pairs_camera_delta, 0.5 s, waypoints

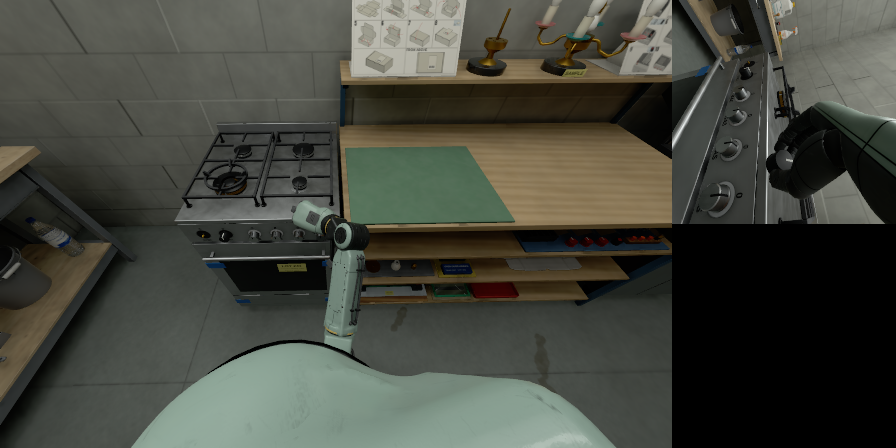R -90 -18 816, -4 -8 100, -91 -40 -7, 26, tips 20 34 148, 32 79 150, 8 79 150, -14 52 67. Base. Head -29 50. Camera 1531, 0 -64 -77

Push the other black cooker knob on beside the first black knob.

position x=-192 y=+53 z=+12 rotation rx=+15.6 ry=-3.8 rz=-2.4 grip=-14 thumb thumb_x=+2 thumb_y=+22 thumb_z=-6 index index_x=-2 index_y=-12 index_z=-4 middle middle_x=+0 middle_y=-10 middle_z=-3 ring ring_x=+0 ring_y=+0 ring_z=+0 | base forward=+0 left=+0 turn_left=+0.0
